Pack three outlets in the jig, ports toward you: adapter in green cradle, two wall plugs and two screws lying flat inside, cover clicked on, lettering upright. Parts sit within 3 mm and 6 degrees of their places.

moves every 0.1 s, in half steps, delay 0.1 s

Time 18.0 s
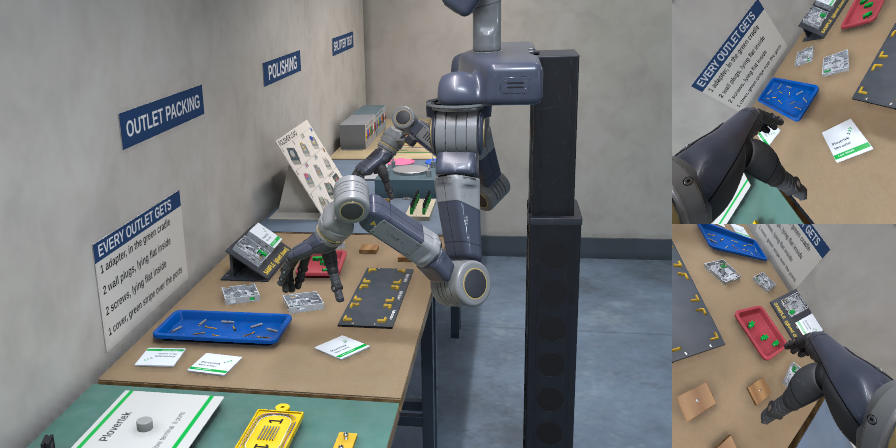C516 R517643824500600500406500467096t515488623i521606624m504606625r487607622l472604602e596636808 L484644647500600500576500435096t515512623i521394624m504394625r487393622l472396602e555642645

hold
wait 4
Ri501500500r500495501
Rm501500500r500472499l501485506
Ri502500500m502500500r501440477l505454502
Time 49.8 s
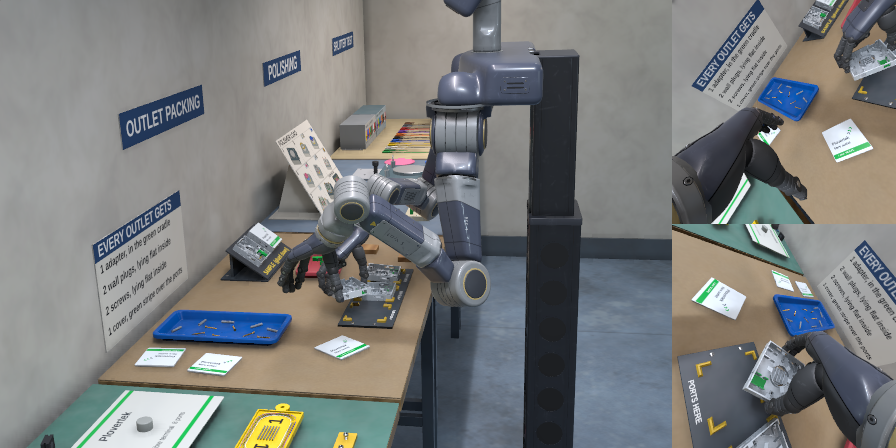C516 R499668716499600501417500444081t515499625i524595626m506595626r490543556l478542551e552638800 L484644647500600500576500435096t515512623i521394624m504394625r487393622l472396602e555642645

R545504479500410498500
R541510480500418500500
R526530489500446500500
R509544496500478498500
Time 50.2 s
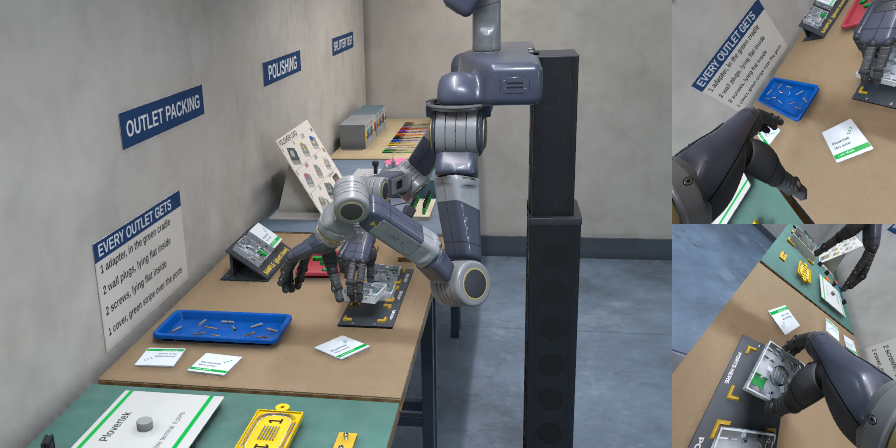C516 R509669711499600500469500405081t515499625i524595626m506595626r490543556l478542551e541627809 L483644647500600500576500435096t515512623i521394624m504394625r487393622l472396602e555642645

R502532500500494498500
hold
hold
hold
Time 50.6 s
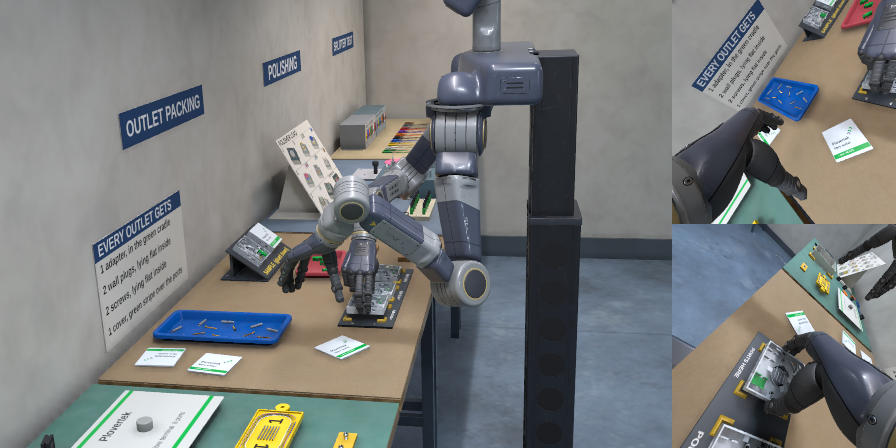C516 R510675711500600500479500402081t515499625i524595626m506595626r490543556l478542551e540627809 L484644647500600500576500435096t515512623i521394624m504394625r487393622l472396602e555642645

R500510502
R500520502
R500520502
R502514502
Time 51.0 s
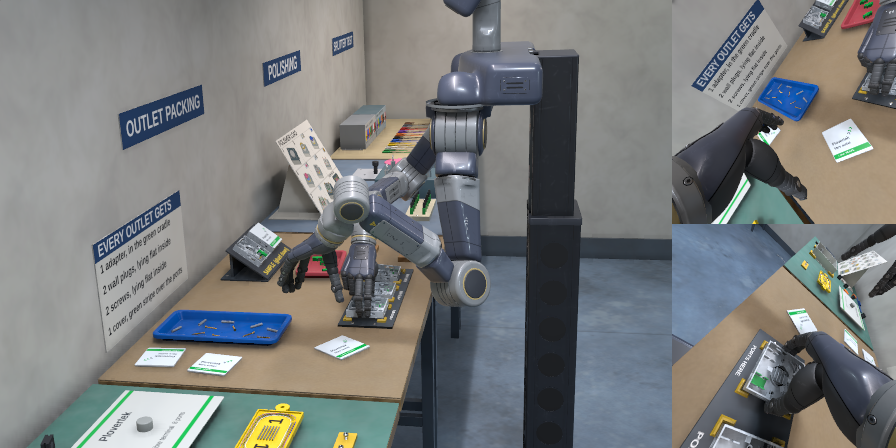C516 R509678711500600500479500402081t515499625i524595626m506595626r490543556l478542551e541627809 L484644647500600500576500435096t515512623i521394624m504394625r487393622l472396602e555642645

R502508502
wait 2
Rt500509501i499495501m500496500
Rt500499500i500499500m500499500
Rt500499500i500501500m500502500
Rt500498500i500503500m500503500
Rt500497500i500504500m500504500
